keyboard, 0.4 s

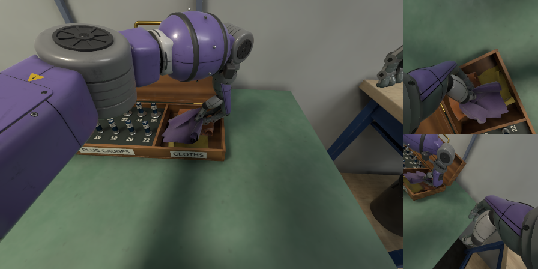R 342 143 246, -1 100 0, -27 -1 96, 46, tips 15 16 124, 21 78 125, 4 78 125, -12 77 122. L -3 330 382, -74 66 -9, -66 -75 -8, 0, tips 14 -37 124, 20 -51 125, 4 -51 126, -13 -48 122. Base. Head 3 46. Camera 393, 0 72 70, 100 0 0

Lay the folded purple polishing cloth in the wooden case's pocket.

L> d3 f7 w1 l2
